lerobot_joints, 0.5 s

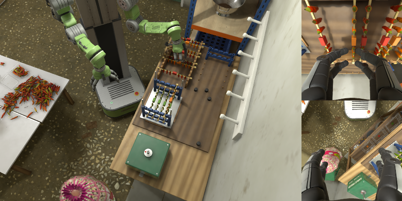R joints -11 -30 91 57 105 165 26, 441 -127 255, 0 0 -100, 0 100 0, 126, tips 18 -74 147, 18 74 147, -18 74 147, -18 -74 147. L joints 34 -16 17 116 134 123 57, 374 410 133, 23 22 -95, -69 72 0, 16, tips 18 16 146, 18 -16 146, -18 -16 147, -18 16 147. Torso joints 804. Base. Camera 1180 -143 1373, -42 17 -89, 38 92 -1
{"right_j1.pos": -11.1, "right_j2.pos": -29.9, "right_j3.pos": 90.8, "right_j4.pos": 57.3, "right_j5.pos": 104.7, "right_j6.pos": 165.0, "right_j7.pos": 25.8, "right_grip.pos": 100, "right_thumb_x.pos": 18.4, "right_thumb_y.pos": -73.8, "right_thumb_z.pos": 146.7, "right_index_x.pos": 18.4, "right_index_y.pos": 73.6, "right_index_z.pos": 146.7, "right_middle_x.pos": -18.4, "right_middle_y.pos": 73.6, "right_middle_z.pos": 146.7, "right_ring_x.pos": -18.4, "right_ring_y.pos": -73.7, "right_ring_z.pos": 146.7, "left_j1.pos": 33.7, "left_j2.pos": -15.8, "left_j3.pos": 17.0, "left_j4.pos": 116.5, "left_j5.pos": 134.3, "left_j6.pos": 122.9, "left_j7.pos": 56.7, "left_grip.pos": 13, "left_thumb_x.pos": 18.2, "left_thumb_y.pos": 16.2, "left_thumb_z.pos": 146.2, "left_index_x.pos": 18.4, "left_index_y.pos": -15.8, "left_index_z.pos": 146.3, "left_middle_x.pos": -18.4, "left_middle_y.pos": -15.8, "left_middle_z.pos": 146.6, "left_ring_x.pos": -18.4, "left_ring_y.pos": 15.9, "left_ring_z.pos": 146.6, "t1.pos": 804.1, "forward.pos": 0.0, "left.pos": 0.0, "turn_left.pos": 0.0}

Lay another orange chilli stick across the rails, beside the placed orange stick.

{"right_j1.pos": -11.1, "right_j2.pos": -29.9, "right_j3.pos": 90.9, "right_j4.pos": 57.3, "right_j5.pos": 104.7, "right_j6.pos": 165.0, "right_j7.pos": 25.8, "right_grip.pos": 100, "right_thumb_x.pos": 18.4, "right_thumb_y.pos": -73.8, "right_thumb_z.pos": 146.7, "right_index_x.pos": 18.4, "right_index_y.pos": 73.6, "right_index_z.pos": 146.7, "right_middle_x.pos": -18.4, "right_middle_y.pos": 73.6, "right_middle_z.pos": 146.7, "right_ring_x.pos": -18.4, "right_ring_y.pos": -73.6, "right_ring_z.pos": 146.7, "left_j1.pos": 34.0, "left_j2.pos": -15.8, "left_j3.pos": 15.4, "left_j4.pos": 116.1, "left_j5.pos": 135.3, "left_j6.pos": 119.6, "left_j7.pos": 60.1, "left_grip.pos": 13, "left_thumb_x.pos": 18.1, "left_thumb_y.pos": 15.6, "left_thumb_z.pos": 146.2, "left_index_x.pos": 18.4, "left_index_y.pos": -15.4, "left_index_z.pos": 146.3, "left_middle_x.pos": -18.4, "left_middle_y.pos": -16.1, "left_middle_z.pos": 146.7, "left_ring_x.pos": -18.4, "left_ring_y.pos": 16.1, "left_ring_z.pos": 146.7, "t1.pos": 804.1, "forward.pos": 0.0, "left.pos": -0.2, "turn_left.pos": 0.0}
